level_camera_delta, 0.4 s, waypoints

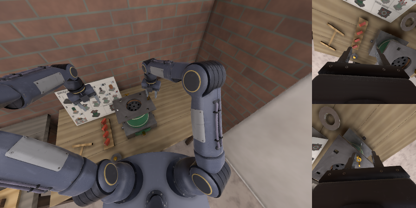R -28 538 476, 0 100 -1, 97 -1 -25, 46. L -373 488 356, 0 100 0, 76 0 65, 72. Base. Camera 1592, 0 80 60, 100 0 0

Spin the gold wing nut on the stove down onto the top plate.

R519500471501500500499 L500500500 B500500500
